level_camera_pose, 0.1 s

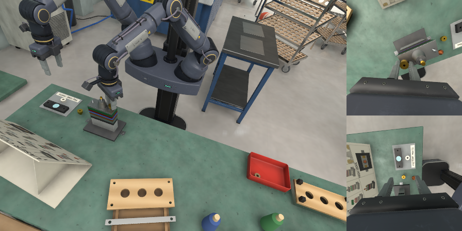R -424 544 708, 0 100 0, 31 0 95, 60. L -166 603 589, 0 100 1, -69 0 73, 24. Base. Camera 1576, 11 73 68, 99 -16 0
R394636427500600500531500595060 L459651397500600501431500573024 B500500500

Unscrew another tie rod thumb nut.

L459650397500600501432500573039
